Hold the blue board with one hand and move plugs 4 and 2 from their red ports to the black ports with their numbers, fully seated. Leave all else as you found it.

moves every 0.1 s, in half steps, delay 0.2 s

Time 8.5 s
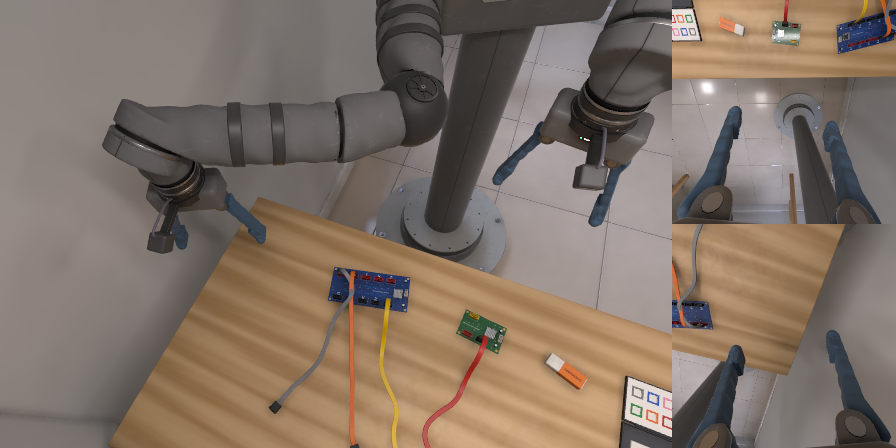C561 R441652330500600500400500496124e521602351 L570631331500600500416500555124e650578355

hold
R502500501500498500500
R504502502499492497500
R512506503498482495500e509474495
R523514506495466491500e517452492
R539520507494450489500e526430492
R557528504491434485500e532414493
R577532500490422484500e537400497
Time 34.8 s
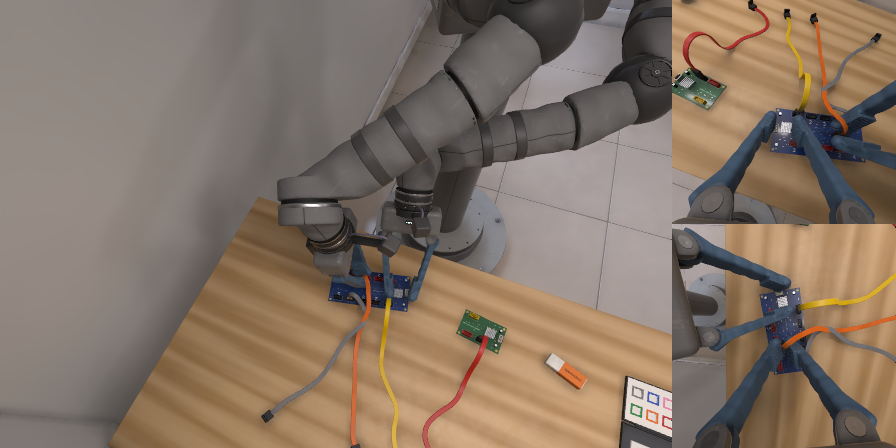C561 R502675317524597496483500401004e553576355 L519681312488574434402500518024e608616367

R509510476498502499500
hold
hold
hold
hold
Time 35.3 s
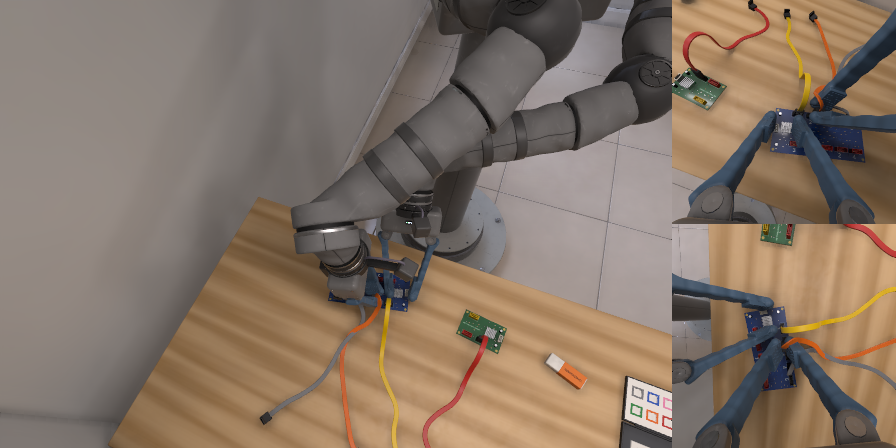C561 R507676310524597496483500401004e554579355 L519681312488574434402500518024e608616367

hold
hold
hold
R499510497
R499518497
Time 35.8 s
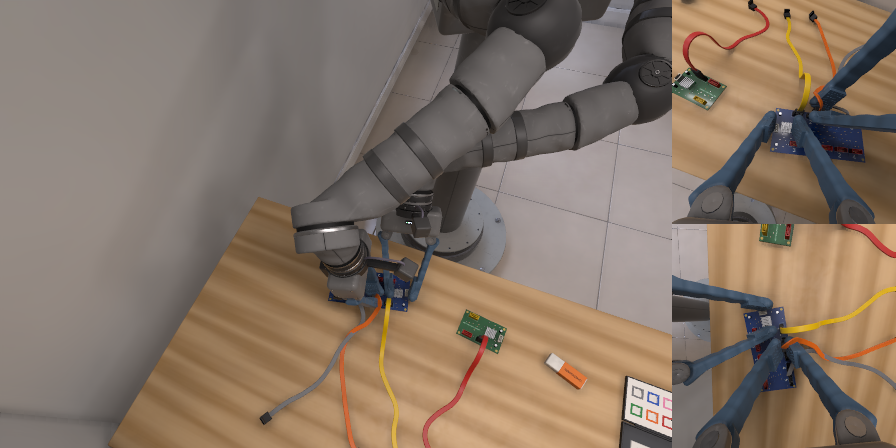C561 R507676310524597496483500401004e554579355 L519681312488574434402500518024e608616367

R499522497
R499520497
R498520499
R500524500
R499530502
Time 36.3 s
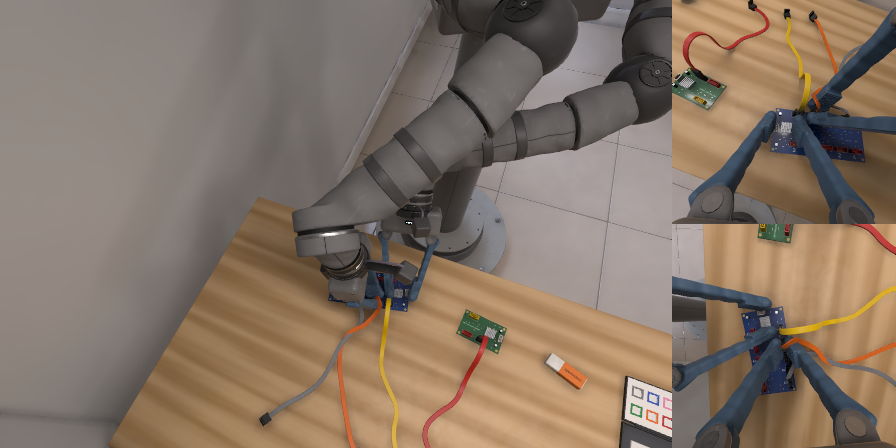C561 R507679310524597496483500401004e553581355 L519681312488574434402500518024e608616367

R499536502
R501536503
R499528502
R500514500
R499502497
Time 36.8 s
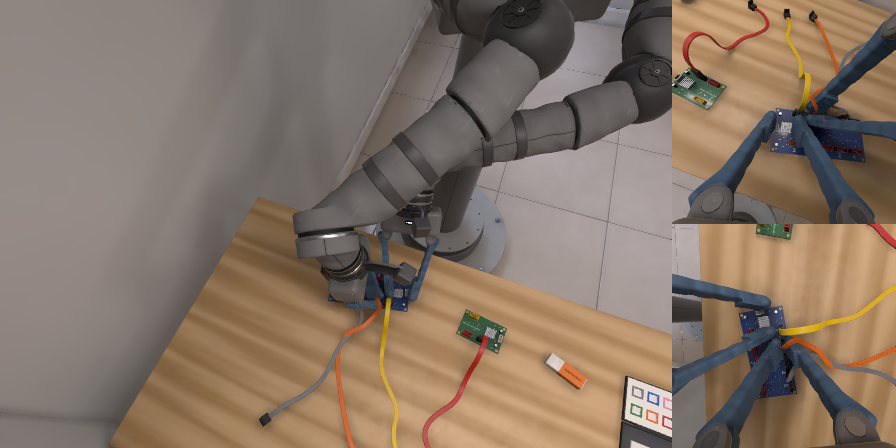C561 R507681310524597495483499401004e553582355 L519681312488574434402500518024e608616367

R499500497
R499498497
hold
hold
R499498497500500500510
R499498497500500500508
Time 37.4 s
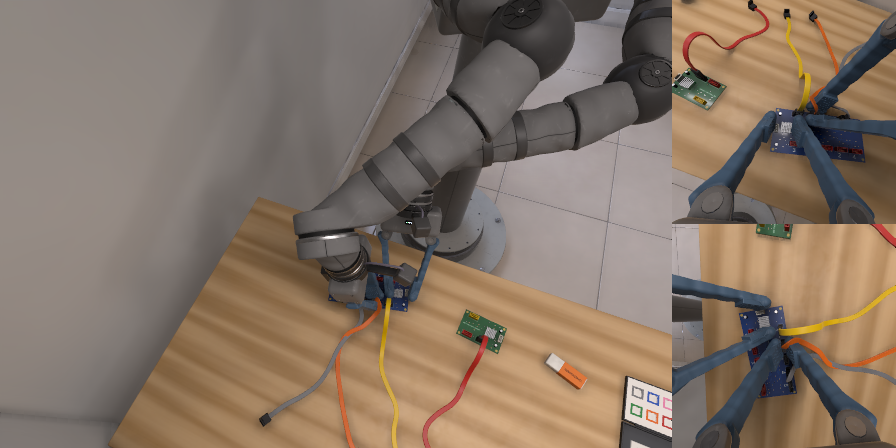C561 R507681310524597496483500401004e553582355 L519681312488574434402500518024e608616367

hold
hold
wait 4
L503538503504500495510
R491502500 L503534503504500495507
R484500501 L501528503506498496500
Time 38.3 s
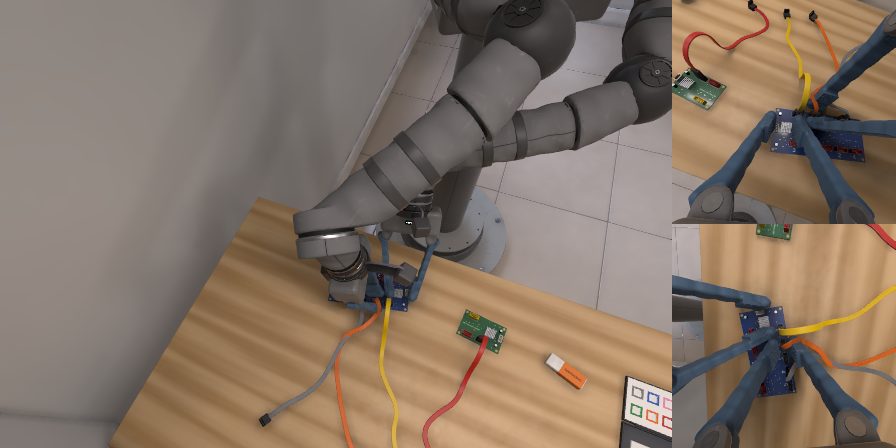C561 R507680309524597495483500401014e553582355 L519681312488574434402500518024e608616367

R478492501 L501522503505498498500
R478480501 L497518501
R484456501e492464498 L500512500503498499500
R488432501 L498504499
R493410501 L498490499
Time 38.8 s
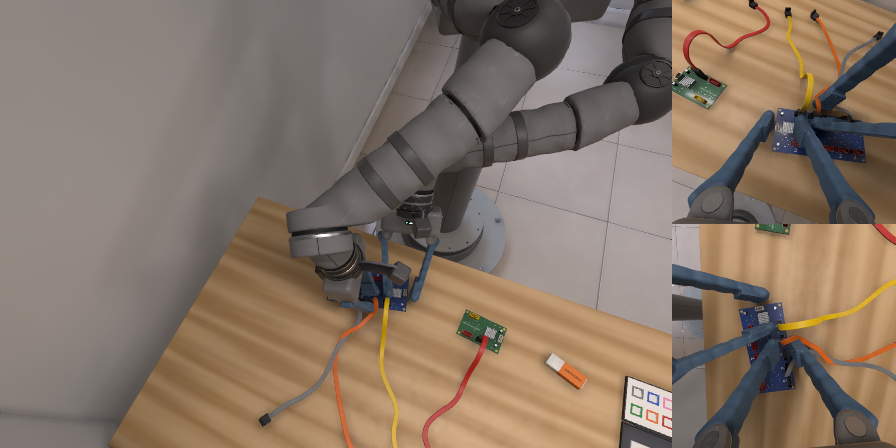C561 R504679310524597496483500401014e552581354 L519681312488575435402499517030e608616367

R490398502500500500529 L499470502e496478494
R476398509 L504440506
R459404517 L513418515501500498518
R446424521 L530414520
R443442522 L547422522
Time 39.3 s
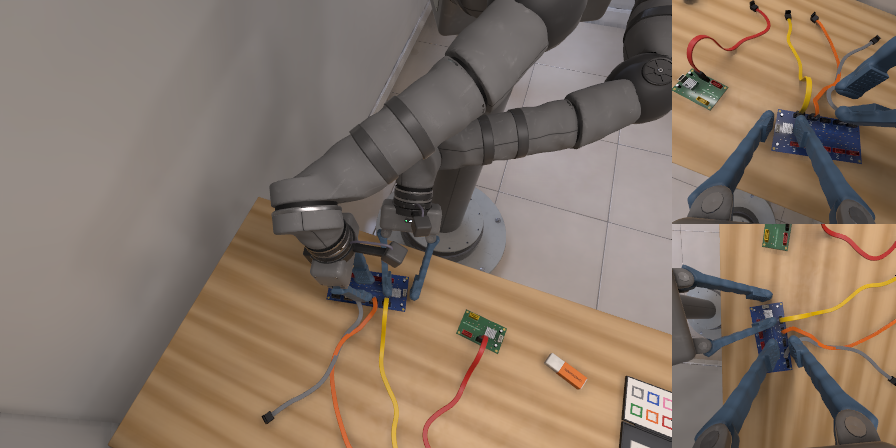C561 R502665310524597495483499402014e552570356 L519679312488575435401499517031e608614366

R451462519 L554440522
R463476514 L552458517e551478480
R479488508 L534476511
R489494504
hold
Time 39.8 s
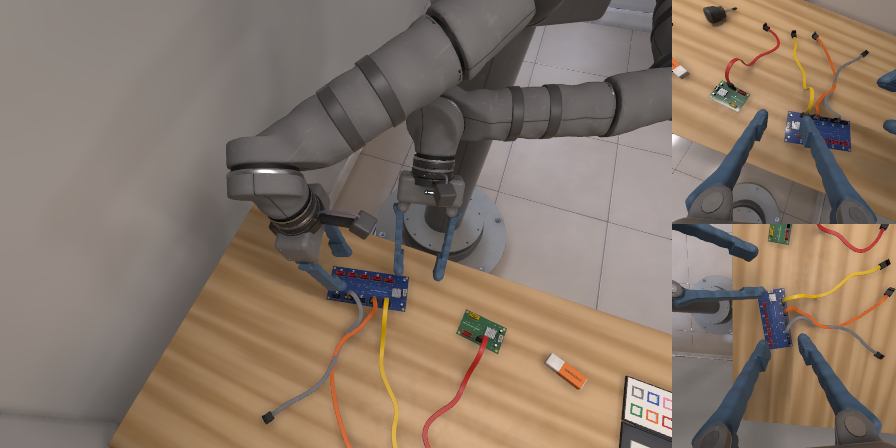C561 R493652314524597495483499402043e546562356 L526664316488576435401500517049e617608361

hold
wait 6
R502498501
hold
hold
hold
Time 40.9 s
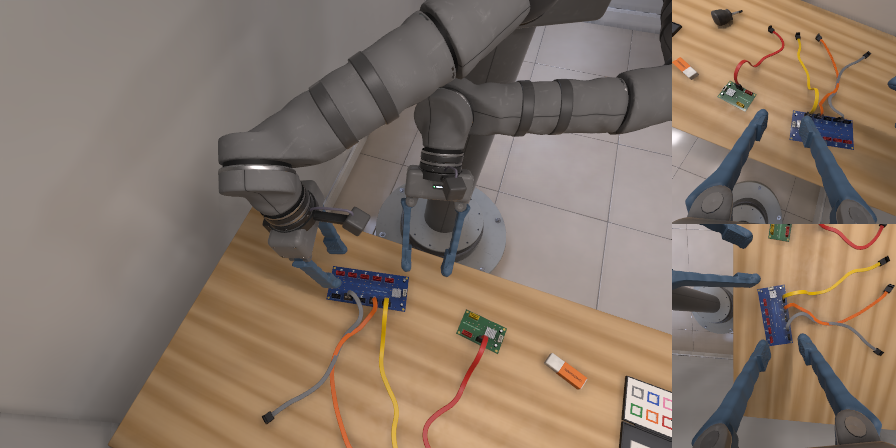C561 R491651315524597495483500401043e545561355 L529662317489576436401500517049e619607360

hold
hold
hold
hold
hold
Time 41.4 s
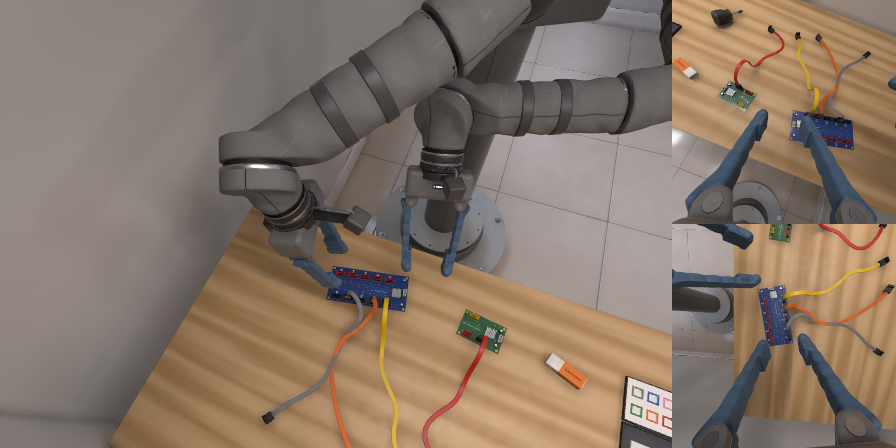C561 R491650315524597495483500401043e545561356 L529662317489576436401500517049e619607360

hold
hold
hold
hold
hold
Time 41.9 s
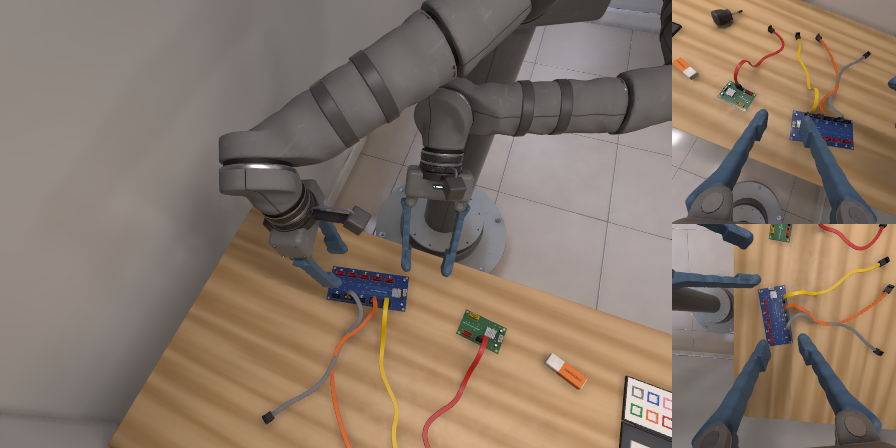C561 R491650315524597495483500401043e545561356 L529662317489576436401500517049e619607360

done
